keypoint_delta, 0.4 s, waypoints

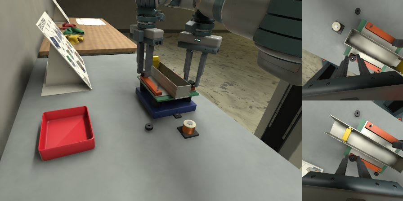R -10 263 655, 0 100 0, 68 0 -73, 33. L 166 262 590, 0 100 0, -87 0 49, 33. Base. Camera 1175, 4 51 86, 100 -7 0

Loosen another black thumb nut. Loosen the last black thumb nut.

R501500501549500513450500487 L500501500543499526457499473 B500500500
